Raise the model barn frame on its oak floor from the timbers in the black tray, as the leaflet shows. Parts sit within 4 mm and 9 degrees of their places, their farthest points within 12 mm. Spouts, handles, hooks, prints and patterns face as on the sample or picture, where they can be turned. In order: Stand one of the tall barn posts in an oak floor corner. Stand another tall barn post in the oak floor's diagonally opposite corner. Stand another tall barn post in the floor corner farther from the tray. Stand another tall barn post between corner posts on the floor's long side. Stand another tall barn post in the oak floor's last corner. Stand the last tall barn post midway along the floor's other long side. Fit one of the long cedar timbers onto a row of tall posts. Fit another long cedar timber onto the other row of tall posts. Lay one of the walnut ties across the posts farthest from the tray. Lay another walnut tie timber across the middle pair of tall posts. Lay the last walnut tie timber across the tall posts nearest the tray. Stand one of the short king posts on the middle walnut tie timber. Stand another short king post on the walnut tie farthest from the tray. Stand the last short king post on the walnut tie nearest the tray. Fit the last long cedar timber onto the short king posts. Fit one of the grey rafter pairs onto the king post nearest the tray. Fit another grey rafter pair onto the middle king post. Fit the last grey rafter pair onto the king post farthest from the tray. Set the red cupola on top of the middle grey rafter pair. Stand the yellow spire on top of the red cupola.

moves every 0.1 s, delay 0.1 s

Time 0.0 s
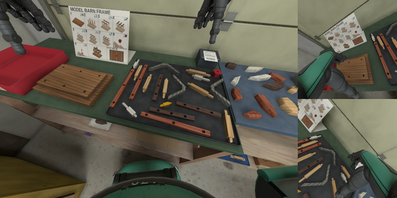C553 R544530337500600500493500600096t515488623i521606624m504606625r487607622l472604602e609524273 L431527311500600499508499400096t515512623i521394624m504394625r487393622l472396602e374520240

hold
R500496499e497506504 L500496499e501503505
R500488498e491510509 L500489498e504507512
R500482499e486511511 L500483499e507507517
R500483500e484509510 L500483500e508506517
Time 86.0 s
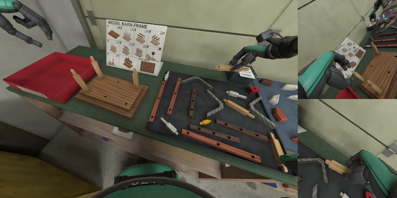C552 R600567351487598517516485598015t515536626i521567628m504565628r490540566l479539559e626528237 L409536337528594519423534446026t515474625i524432625m506432626r490460566l479461560e375538245

R452462499505485493500
R450465499505485493500e497508522
R448469500506484493500e494507526
R445478500507483491500e492507528
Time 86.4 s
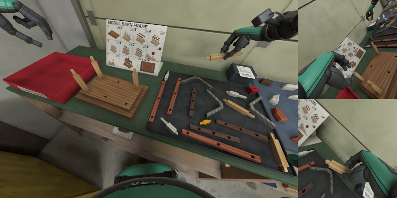C552 R581552351493597521493478597015t515536626i521567628m504565628r490540566l479539559e625531244 L409536337528594519423534446026t515474625i524432625m506432626r490460566l479461560e375538245

R441490501507483489500
R439496503508484487500
R438500506510485485500
R438501507511486483500
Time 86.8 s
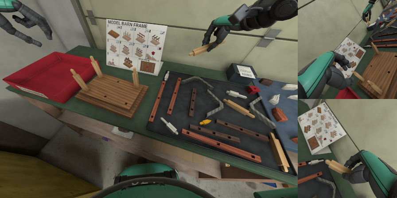C552 R558545352502595530467472590015t515536626i521567628m504565628r490540566l479539559e620535257 L409535337528594519423534446026t515474625i524432625m506432626r490460566l479461560e375538245

R438501508512486482500
R439501508513487481500e467506542
R439501509513487480500e463503540
R439502509513487480500e459501538
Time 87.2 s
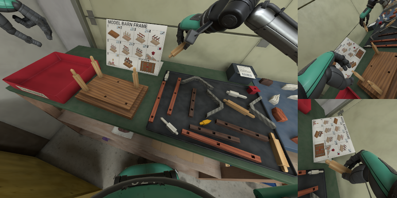C552 R533545356518586547443470577015t515536626i521567628m504565628r490540566l479539559e608539275 L409535337528594519423534446026t515474625i524432625m506432626r490460566l479461560e375538245

R440503509513487480500e457501534
R440507507513488480500e456501530
R440509505513488480500e456500526
R441514502513489481500e456501521
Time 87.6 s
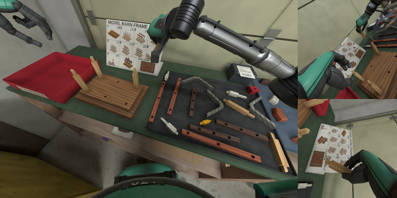C552 R509546361531569565423478560015t515536626i521567628m504565628r490540566l479539559e591540290 L409535337528594519423534446026t515474625i524432625m506432626r490460566l479461560e375538245

R443518499512489482500e457502517
R444523496511490484500e457504513
R446528493510491485500e458507510
R449532490509492487500e459509507
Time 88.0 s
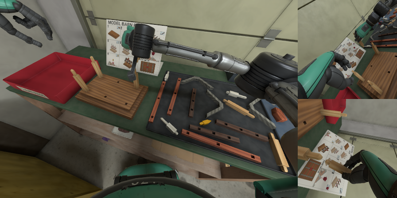C552 R485553361536548580411491545015t515536626i521567628m504565628r490540566l479539559e572540298 L409536337528594519423534446026t515474625i524432625m506432626r490460566l479461560e375538245

R452536486508493489500e460512504
R455538483507494490500e461514500
R459538482506495492500e463515497
R468532484504496494500
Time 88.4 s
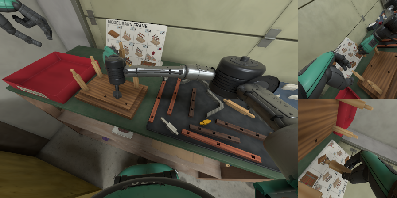C552 R465566357535532588407502536015t515536626i521567628m504565628r490540566l479539559e555544299 L409535337528594519423534446026t515474625i524432625m506432626r490460566l479461560e375538245

R478525487502497496500
R489513493
hold
hold
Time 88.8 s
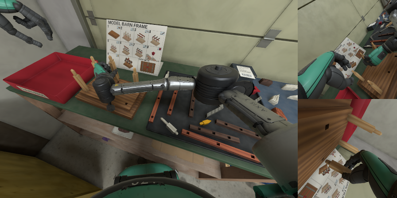C552 R455576352533526591406507532015t515536626i521567628m504565628r490540566l479539559e545549298 L409536337528594519423534446026t515474625i524432625m506432626r490460566l479461560e375538245

hold
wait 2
R501499500
hold
hold
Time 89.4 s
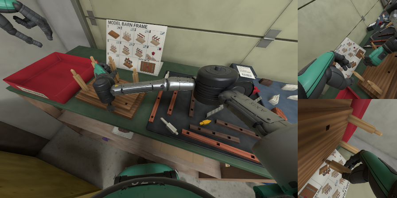C552 R455576352533526591405507532015t515536626i521567628m504565628r490540566l479539559e545549298 L409536337528594519423534446026t515474625i524432625m506432626r490460566l479461560e375538245

R500499500
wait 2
R501501500
R501502499500499501500
R502504499499498501500
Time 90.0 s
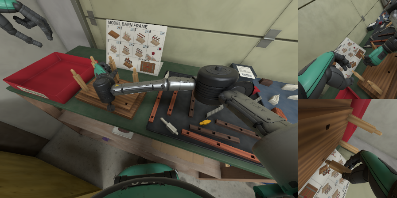C552 R455577352533526591405507532015t515536626i521567628m504565628r490540566l479539559e545549298 L409536337528594519423534446026t515474625i524432625m506432626r490460566l479461560e375538245

R502504499499498502500
R502505500
R500505500
R500506500
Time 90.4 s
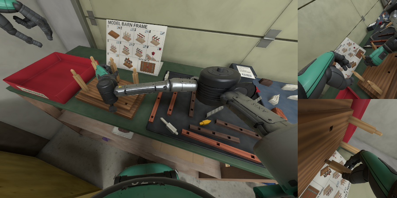C552 R456578352530527591405505530015t515536626i521567628m504565628r490540566l479539559e547550298 L409536337528594519423534446026t515474625i524432625m506432626r490460566l479461560e375538245

R500506500
R500505500
hold
R500504500
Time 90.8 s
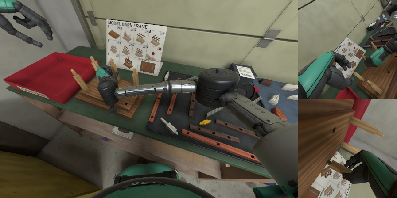C552 R455580352530527591405505530015t513537626i521567628m503566628r490540566l479539559e547551298 L409536337528594519423534446026t515474625i524432625m506432626r490460566l479461560e375538245

hold
hold
hold
R500501500t499502499i500496499m501493498
R500500500500500500500t501500500i500499500m500499500
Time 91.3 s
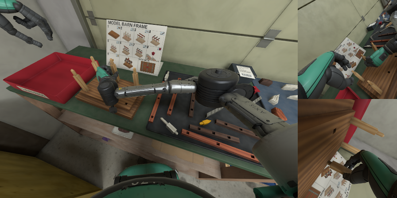C552 R455580352530527591405505530015t512537625i521567628m503566628r490540566l479539559e547552298 L409536337528594519423534446026t515474625i524432625m506432626r490460566l479461560e375538245

R500499500t500499500i500501500m500501500
Ri500503500m499503500
R500495500501501500500t500500499i499503500m500503500
R499491501t500498500i499503500m500503500
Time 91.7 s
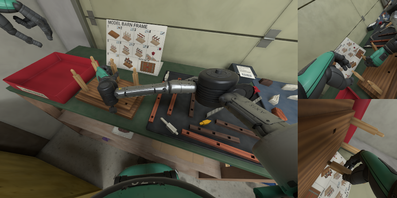C552 R455580352530527591405505530019t512534626i521568628m503567628r490540566l479539559e547552298 L409536337528594519423534446026t515474625i524432625m506432626r490460566l479461560e375538245

R498486502501502501500t501490499i501504499m501506499
R498483502501503502500t502490499i502503498m502506498
R499481502501503502500t502493499i503499498m502502498e495491502
R499481502501502501500m502498499
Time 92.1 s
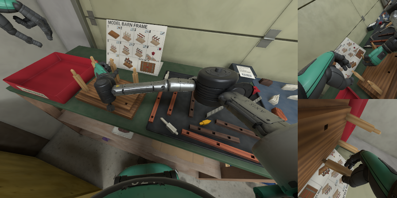C552 R455575352532526591406503533030t513527625i521572627m504573627r490540566l479539559e545550298 L409536337528594519423534446026t515474625i524432625m506432626r490460566l479461560e375538245

R499481502501502501500t501500500i502497499m501495499
R498482502501503501500
R498485502501502501500
R499489501501501501500
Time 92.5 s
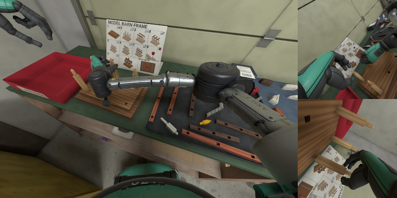C552 R454568353535526590407501536030t514525625i524569625m506569626r490540566l479539559e544547299 L409536337528594519423534446026t515474625i524432625m506432626r490460566l479461560e375538245

R500494501
hold
hold
Rt501508500i497494500m498493500
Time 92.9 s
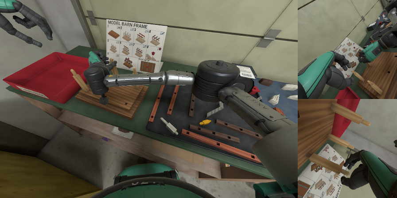C552 R454565354536525590407500537029t515525625i524569625m506569625r490540566l479539559e543546299 L409536337528594519423534446026t515474625i524432625m506432626r490460566l479461560e375538245

Rt501512500i498495500m498494501
Rt501513500i499495500m498494501
Ri500494500m500493500
Ri500494500m500494499
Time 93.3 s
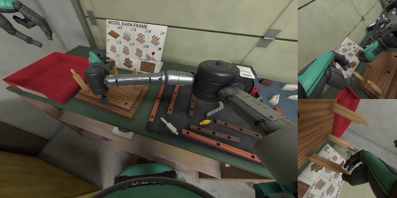C552 R454565354535525590407500537012t516536625i522563625m504562626r490540566l479539559e543546299 L409536337528594519423534446026t515474625i524432625m506432626r490460566l479461560e375538245

Ri499494500m500495499
Rt500504499i499494500m500494498
Rt500507498
Rt500508497i499494499
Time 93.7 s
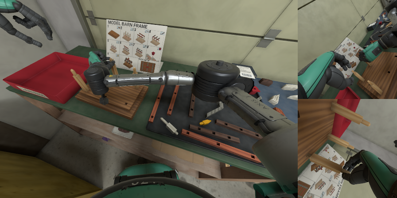C552 R454565354535525590407500537007t515536625i521558626m504558626r490540566l479539559e543546299 L409536337528594519423534446026t515474625i524432625m506432626r490460566l479461560e375538245

Rt500509497i499493499
Rt499510496i499492498
Rt500513495
R501499499
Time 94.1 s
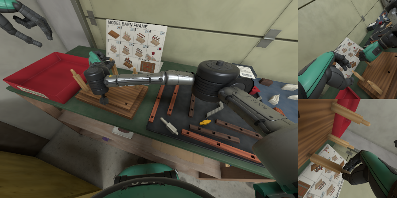C552 R454565354535525590407500537006t515536625i520557627m504558626r490540566l479539559e543546299 L409536337528594519423534446026t515474625i524432625m506432626r490460566l479461560e375538245

R502499499501499501500
R503500498501498502500
R503502497501497502500
R502503497502497501500
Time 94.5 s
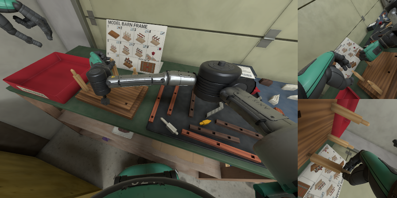C552 R455565353533525591406498535005t515537624i520557627m504558626r490540566l479539559e545546299 L409536337528594519423534446026t515474625i524432625m506432626r490460566l479461560e375538245

R501505499
R501506500500499500500t499503500
R500507500t500504500
R500508500t502507500
